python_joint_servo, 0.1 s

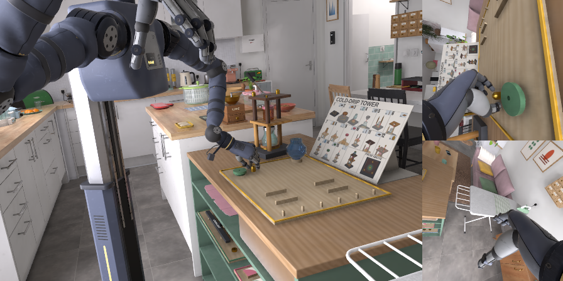R joints -18 69 60 117 81 -98 8, 374 -500 499, 0 0 -100, 100 0 0, 96, tips 15 -12 123, 21 106 124, 4 106 125, -13 107 122, -28 104 102. L joints 46 58 -123 106 -30 -70 90, 350 359 29, 24 52 -82, -94 35 -6, 17, tips 15 -24 124, 15 -69 125, 6 -43 74, -10 -40 66, -21 -39 59. Torso joints 876. Base. Camera 564 -992 496, -27 93 -24, 96 25 -9
right.servo_j([-0.316, 1.208, 1.048, 2.034, 1.412, -1.710, 0.144])
right.gripper.move(0.096)
right.move_thumb(0.015, -0.012, 0.123)
right.move_index(0.021, 0.106, 0.124)
right.move_middle(0.004, 0.106, 0.125)
right.move_ring(-0.013, 0.107, 0.122)
right.move_little(-0.028, 0.104, 0.102)
left.servo_j([0.798, 1.013, -2.154, 1.852, -0.516, -1.228, 1.577])
left.gripper.move(0.017)
left.move_thumb(0.015, -0.024, 0.124)
left.move_index(0.015, -0.069, 0.125)
left.move_middle(0.006, -0.043, 0.074)
left.move_ring(-0.010, -0.040, 0.066)
left.move_little(-0.021, -0.039, 0.059)
torso.move(0.876)
base.move(0.000, 0.000, 0.000)

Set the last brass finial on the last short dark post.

left.servo_j([0.790, 1.006, -2.151, 1.839, -0.520, -1.225, 1.584])
left.move_middle(0.006, -0.044, 0.074)
left.move_ring(-0.010, -0.041, 0.066)
left.move_little(-0.021, -0.039, 0.060)
